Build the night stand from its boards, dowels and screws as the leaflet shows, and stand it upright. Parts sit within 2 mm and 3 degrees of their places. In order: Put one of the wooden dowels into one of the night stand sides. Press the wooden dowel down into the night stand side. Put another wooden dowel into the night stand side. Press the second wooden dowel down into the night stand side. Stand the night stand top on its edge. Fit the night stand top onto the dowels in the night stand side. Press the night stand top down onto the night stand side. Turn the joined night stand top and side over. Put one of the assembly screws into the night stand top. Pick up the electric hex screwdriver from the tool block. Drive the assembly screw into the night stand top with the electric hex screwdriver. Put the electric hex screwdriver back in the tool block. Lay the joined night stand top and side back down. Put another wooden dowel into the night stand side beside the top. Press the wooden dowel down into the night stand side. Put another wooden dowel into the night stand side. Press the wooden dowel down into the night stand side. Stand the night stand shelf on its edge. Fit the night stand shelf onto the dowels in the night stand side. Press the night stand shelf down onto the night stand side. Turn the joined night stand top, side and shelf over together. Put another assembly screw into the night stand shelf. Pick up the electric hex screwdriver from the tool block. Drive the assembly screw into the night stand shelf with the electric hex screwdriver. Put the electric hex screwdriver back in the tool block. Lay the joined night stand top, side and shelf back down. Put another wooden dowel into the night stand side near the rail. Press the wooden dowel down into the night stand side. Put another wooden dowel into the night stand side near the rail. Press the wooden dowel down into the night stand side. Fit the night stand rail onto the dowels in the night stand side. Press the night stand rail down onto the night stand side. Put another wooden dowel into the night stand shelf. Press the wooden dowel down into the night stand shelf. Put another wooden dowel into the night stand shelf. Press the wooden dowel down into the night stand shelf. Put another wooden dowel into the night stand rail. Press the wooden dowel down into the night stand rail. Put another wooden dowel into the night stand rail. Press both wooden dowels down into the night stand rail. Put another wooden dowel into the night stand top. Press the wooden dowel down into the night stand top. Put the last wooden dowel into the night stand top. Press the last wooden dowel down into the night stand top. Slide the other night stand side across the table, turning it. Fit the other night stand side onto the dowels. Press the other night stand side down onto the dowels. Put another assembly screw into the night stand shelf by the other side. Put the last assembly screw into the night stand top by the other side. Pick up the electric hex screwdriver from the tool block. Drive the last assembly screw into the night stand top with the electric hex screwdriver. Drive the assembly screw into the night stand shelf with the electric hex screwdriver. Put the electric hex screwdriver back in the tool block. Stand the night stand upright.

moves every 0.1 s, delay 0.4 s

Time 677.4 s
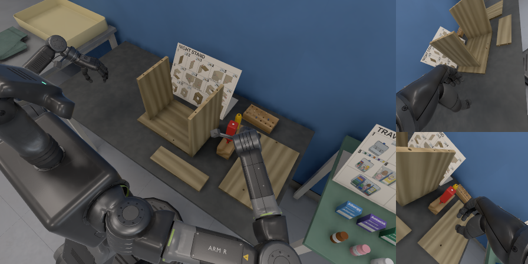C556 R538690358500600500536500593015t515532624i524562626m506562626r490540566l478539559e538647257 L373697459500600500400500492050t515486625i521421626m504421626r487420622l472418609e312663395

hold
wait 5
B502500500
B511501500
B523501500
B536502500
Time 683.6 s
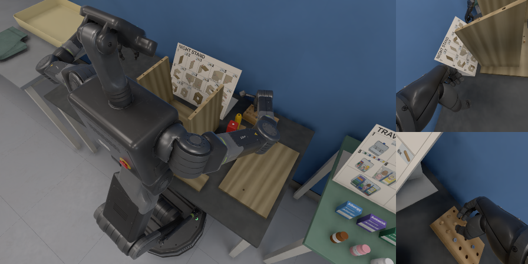C556 R579744453500600500531500595017t515531624i524563626m506563626r490540566l478539559e554673358 L405697502500600500400500492050t515486625i521421626m504421626r487420622l472418609e344663438

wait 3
R499506499t500501500i500499500m500499500l501500500
R498513498
R498517498
R500514498
R500508499501500499500
hold
hold
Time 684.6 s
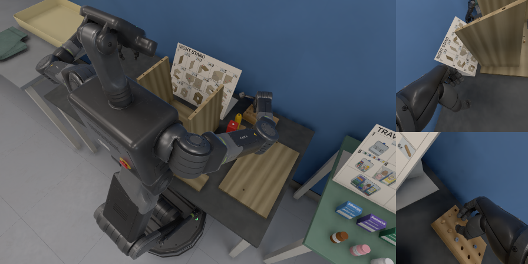C556 R578747453500600500531500595016t515531624i524562626m506562626r490540566l479539559e554674358 L405697502500600500400500492050t515486625i521421626m504421626r487420622l472418609e344663438

hold
Rt500505500i500494500m500494500
hold
Rt500505500
Rt501505499i499497499m500497499
Rt500501500i500499500m500499500
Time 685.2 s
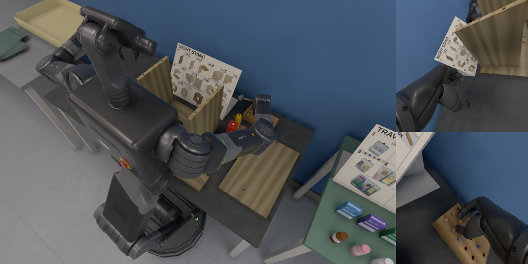C556 R578750453501600500531499595015t515531624i524562626m506562626r490540566l479539559e552676359 L405697502500600500400500492050t515486625i521421626m504421626r487420622l472418609e344663438

hold
hold
hold
hold
Ri500501500m500501500
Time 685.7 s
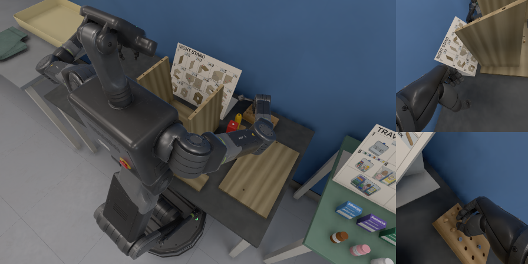C556 R578750453501600500531499595002t515538624i524555625m506556625r490540566l479539559e552676359 L405697502500600500400500492050t515486625i521421626m504421626r487420622l472418609e344663438

Rt500497500i500504500m500504500
hold
hold
hold
hold
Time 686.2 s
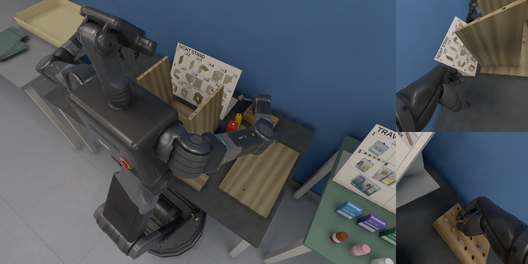C556 R578750453501600500531499595003t515537624i524556626m506556626r490540566l479539559e552676358 L405697502500600500400500492050t515486625i521421626m504421626r487420622l472418609e344663438

Rt500502500i500498500m500499500
Rt501506499i499496499m500497499r500500499
Rt500503500i500497500m500496500r500500501
Rt500504499i499497499m500497499r499500500
Rt500499500i500499500m500499500
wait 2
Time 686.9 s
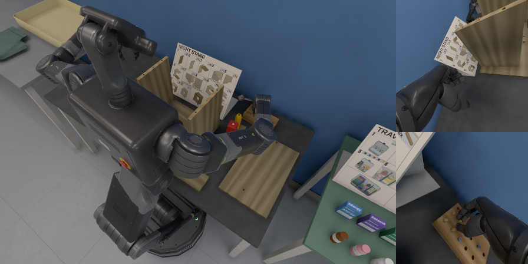C556 R578750453501600500531499595006t515536624i524558626m506558626r490540566l479539559e552676358 L405697502500600500400500492050t515486625i521421626m504421626r487420622l472418609e344663438

hold
hold
R501494499
R501488499
R501479499
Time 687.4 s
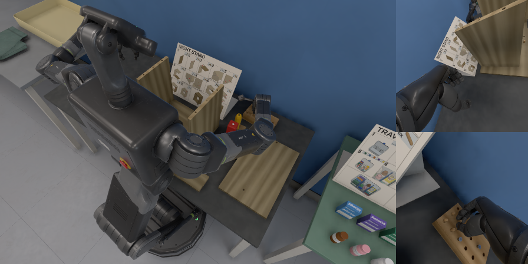C556 R578750453501600500531499595003t515538624i524555625m506556625r490540566l479539559e552676358 L405697502500600500400500492050t515486625i521421626m504421626r487420622l472418609e344663438

R499472499e512486493
R499464495e517482488
R498460489
R496460476500501501500
R494460464
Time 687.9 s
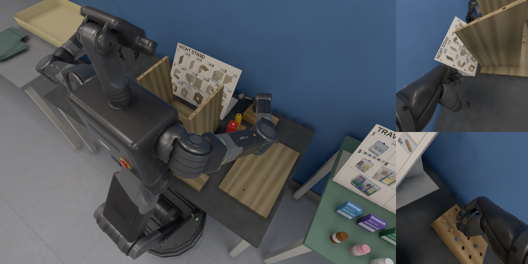C556 R578747453501600500531499595003t515537624i524555625m506556625r490540566l479539559e554674357 L405697502500600500400500492050t515486625i521421626m504421626r487420622l472418609e344663438

R493460456
R492461454499501500500
R491461455
R492461456499501501500
R492461456500501501500
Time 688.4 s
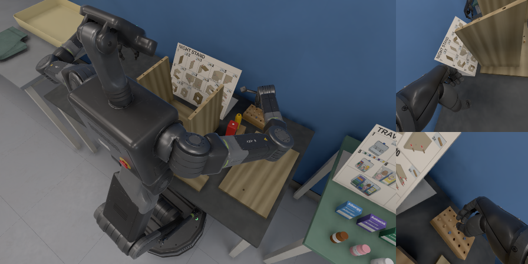C556 R577729446500600501532499595003t515537624i524555625m506556625r490540566l479539559e563666345 L405697503500600500400500492050t515486625i521421626m504421626r487420622l472418609e344663438

R492462456500501501500e507478458
R492461455500501501500e505476458
R492461456499501501500
R493466460499501501500
R494471467
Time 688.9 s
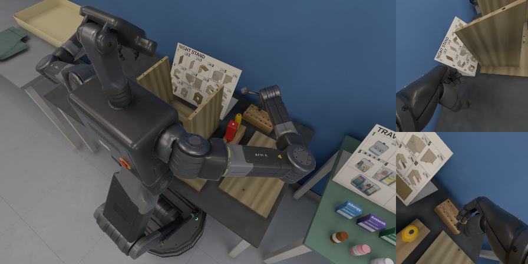C556 R573710425501600501534499594003t515537624i524555625m506556625r490540566l479539559e570658323 L405697502500600500400500492050t515486625i521421626m504421626r487420622l472418609e344663438

R497479476
R498486484
R500493492499501500500
R500497497
hold
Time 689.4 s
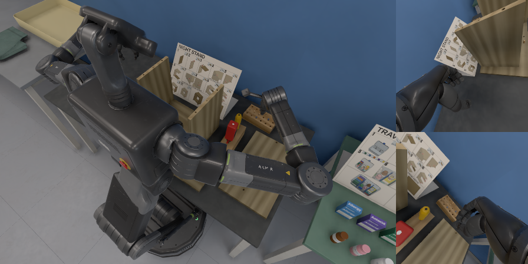C556 R569693405501600501536499593003t515537624i524555625m506556625r490540566l479539559e571649304 L405697502500600500400500492050t515486625i521421626m504421626r487420622l472418609e344663438

hold
hold
hold
hold
R501500500
